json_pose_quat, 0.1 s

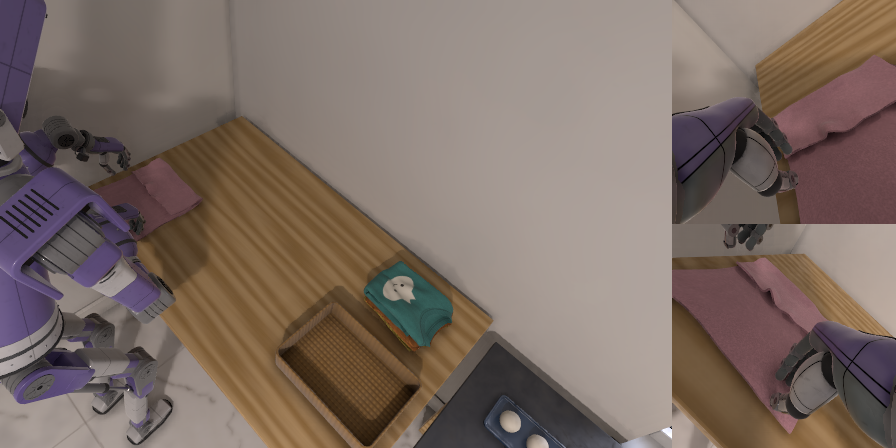R 289 85 797, 0 0 -100, 100 5 0, 17, tips 15 31 124, 21 62 125, 4 63 125, -12 58 122. L 412 250 858, 0 0 -100, -99 12 0, 22, tips 14 -28 124, 21 -65 126, 4 -66 125, -12 -66 122. Base. Camera -110 -754 1888, 58 25 -77, 54 -83 13
{"right": {"position": [0.289, 0.085, 0.797], "rotation": [0.000, -0.690, -0.724, -0.001], "gripper": 0.017, "thumb": [0.015, 0.031, 0.124], "index": [0.021, 0.062, 0.125], "middle": [0.004, 0.063, 0.125], "ring": [-0.012, 0.058, 0.122]}, "left": {"position": [0.412, 0.250, 0.858], "rotation": [0.000, -0.662, 0.749, -0.001], "gripper": 0.022, "thumb": [0.014, -0.028, 0.124], "index": [0.021, -0.065, 0.126], "middle": [0.004, -0.066, 0.125], "ring": [-0.012, -0.066, 0.122]}, "base": [0.000, 0.000, 0.000]}

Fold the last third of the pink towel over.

{"right": {"position": [0.289, 0.085, 0.796], "rotation": [0.000, -0.690, -0.724, 0.000], "gripper": 0.018, "thumb": [0.015, 0.030, 0.124], "index": [0.021, 0.063, 0.125]}, "left": {"position": [0.392, 0.254, 0.852], "rotation": [0.000, -0.665, 0.746, -0.001], "gripper": 0.026, "thumb": [0.015, -0.026, 0.124], "index": [0.021, -0.068, 0.126], "middle": [0.004, -0.067, 0.125], "ring": [-0.012, -0.068, 0.122]}}
